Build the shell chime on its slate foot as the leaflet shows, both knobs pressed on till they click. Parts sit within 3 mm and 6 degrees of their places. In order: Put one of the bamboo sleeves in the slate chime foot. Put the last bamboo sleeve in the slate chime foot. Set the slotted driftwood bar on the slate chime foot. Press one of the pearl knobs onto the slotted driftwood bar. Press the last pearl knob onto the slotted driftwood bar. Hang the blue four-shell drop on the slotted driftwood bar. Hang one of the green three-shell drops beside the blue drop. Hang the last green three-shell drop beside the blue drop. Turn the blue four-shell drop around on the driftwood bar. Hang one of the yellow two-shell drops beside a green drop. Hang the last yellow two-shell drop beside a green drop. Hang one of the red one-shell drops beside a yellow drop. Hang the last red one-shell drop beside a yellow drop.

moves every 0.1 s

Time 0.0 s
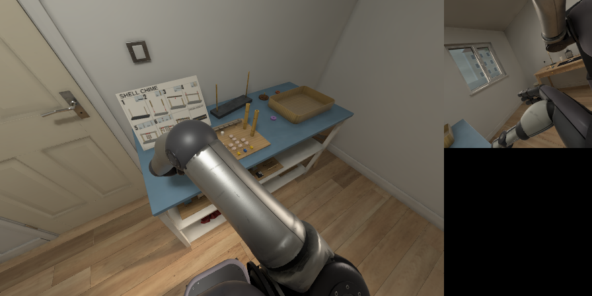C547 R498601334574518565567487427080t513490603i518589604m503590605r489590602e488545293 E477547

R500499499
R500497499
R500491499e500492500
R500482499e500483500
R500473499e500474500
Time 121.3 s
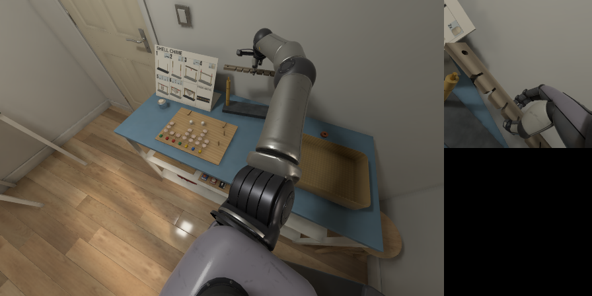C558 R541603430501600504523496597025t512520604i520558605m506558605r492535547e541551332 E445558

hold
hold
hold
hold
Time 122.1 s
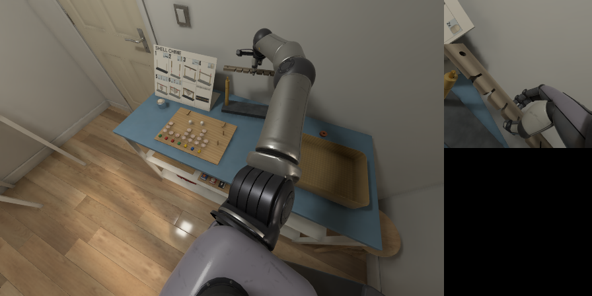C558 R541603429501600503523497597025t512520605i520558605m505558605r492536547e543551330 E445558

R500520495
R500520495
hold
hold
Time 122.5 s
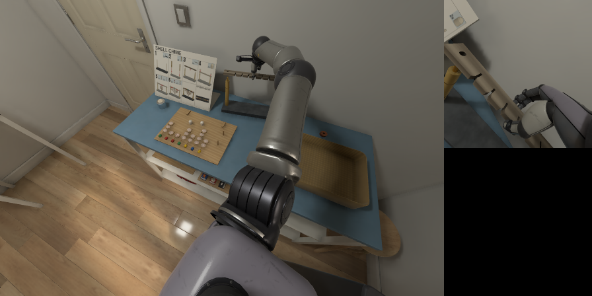C558 R541609429501600503523497597025t512520605i520558605m505558605r492536547e543552331 E445558

hold
hold
hold
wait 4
R500501497501500501500
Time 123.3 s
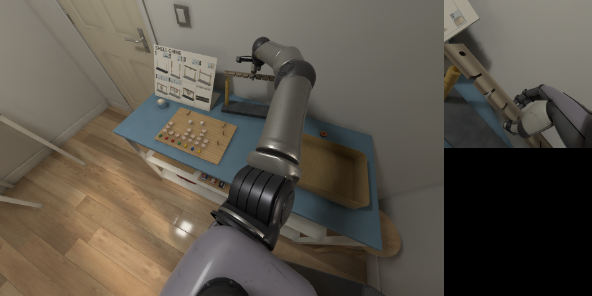C558 R541610429501600503523497597025t512520605i520558605m505558605r492536547e544552331 E445558

R500504497501501501500
R500506497501502502500
R500506497501502502500
R500505497
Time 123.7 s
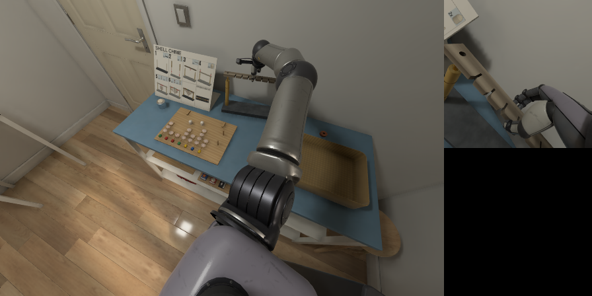C558 R541612428499600504524496597025t512520605i520558605m505558605r492536547e544553330 E445558

R500503497
R500502498t502512497
R500503498
R500503499
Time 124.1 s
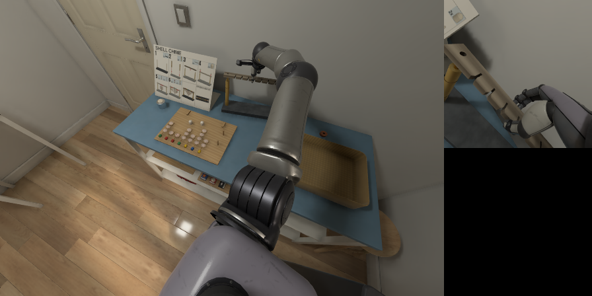C558 R541613428498600505525496597025t512520604i520558605m505558605r492536547e545553330 E445558

R500503499
R499503498
R499503497
R499504497
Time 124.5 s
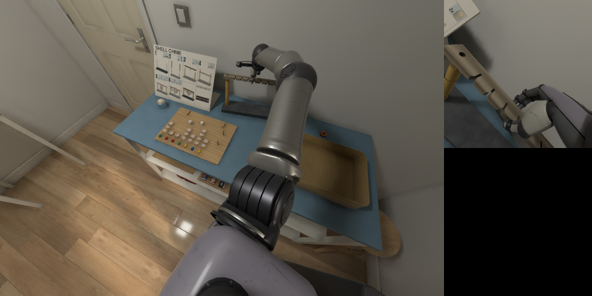C558 R541614428498600505525496597025t512520604i520558605m505558605r492536547e545553330 E445558

R500504498
hold
hold
R499499499
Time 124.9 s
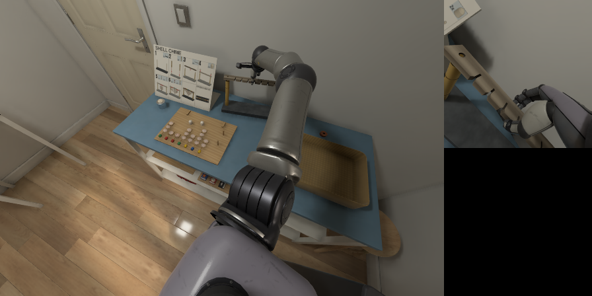C558 R541616428499600504525496597025t512520604i520558605m505558605r492536547e545554330 E445558

hold
hold
hold
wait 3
R499502498
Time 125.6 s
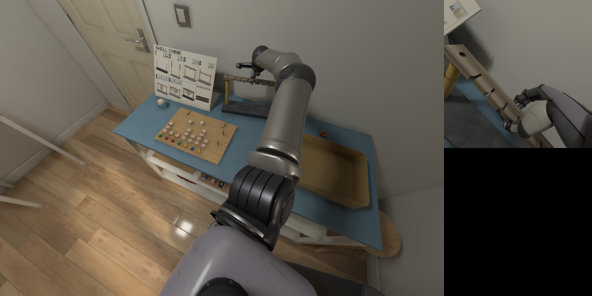C558 R541616428499600505525496597025t512520604i520558605m505558605r492536547e545554331 E445558

R499505498501500499500
R500508498
R500508499
hold
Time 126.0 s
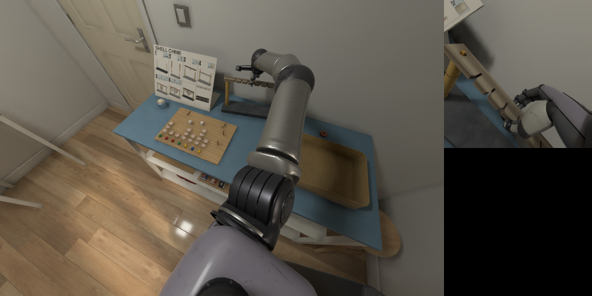C558 R541619428499600505524495597025t512520604i520558605m505558605r492536547e544555331 E445558

hold
hold
R499499498
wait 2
Rt501506499i499497499m500497499
Rt500499500i500499500m500499500
Rt500498500i500502500m500502500
Rt500498500i500503500m500503500
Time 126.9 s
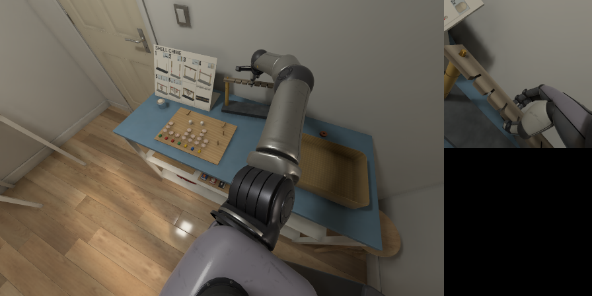C558 R541619428499600505525495597028t512518605i520558606m505559605r492536547e544555331 E445558

Rt500497500i500504500m500504500
Rt500496500i500506500m500505500r500499502
Ri500504500r500499504
Rt501498500r500499504
